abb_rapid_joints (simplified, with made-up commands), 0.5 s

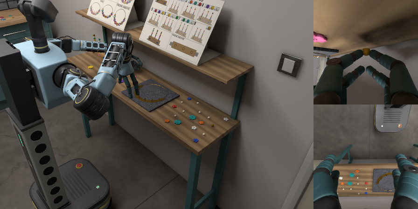R joints 64 111 -27 135 125 -108 -54, 251 -351 1071, 0 1 -100, 0 100 1, 112, tips 19 -66 131, 19 66 131, -19 66 131, -19 -66 131. L joints 69 31 -81 57 -61 30 38, 702 108 845, 54 -64 -54, 76 65 0, 10, tips 19 14 131, 19 -12 131, -19 -9 129, -19 8 129. Torso joints 632. Base. Camera -330 -1190 1706, 55 60 -58, 74 -67 1
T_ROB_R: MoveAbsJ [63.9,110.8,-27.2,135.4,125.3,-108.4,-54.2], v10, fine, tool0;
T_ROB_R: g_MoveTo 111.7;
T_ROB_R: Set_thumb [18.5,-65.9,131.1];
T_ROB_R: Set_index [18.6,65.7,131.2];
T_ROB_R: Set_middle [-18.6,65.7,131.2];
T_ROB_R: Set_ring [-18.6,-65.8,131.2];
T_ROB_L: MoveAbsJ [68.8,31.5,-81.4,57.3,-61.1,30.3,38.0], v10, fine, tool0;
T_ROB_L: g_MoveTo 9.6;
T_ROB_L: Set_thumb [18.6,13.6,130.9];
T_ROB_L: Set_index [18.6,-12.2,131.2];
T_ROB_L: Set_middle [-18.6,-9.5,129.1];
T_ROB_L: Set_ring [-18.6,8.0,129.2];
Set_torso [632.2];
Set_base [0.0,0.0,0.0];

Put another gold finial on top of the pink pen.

T_ROB_R: Set_ring [-18.6,-65.7,131.2];
T_ROB_L: MoveAbsJ [72.6,53.6,-81.8,78.5,-61.9,31.1,45.9], v300, fine, tool0;
T_ROB_L: g_MoveTo 0.0;
T_ROB_L: Set_thumb [18.6,9.6,129.9];
T_ROB_L: Set_index [18.6,-5.2,128.7];
T_ROB_L: Set_middle [-18.6,-6.9,128.0];
T_ROB_L: Set_ring [-18.6,6.0,128.7];
Set_base [0.0,0.1,0.0];
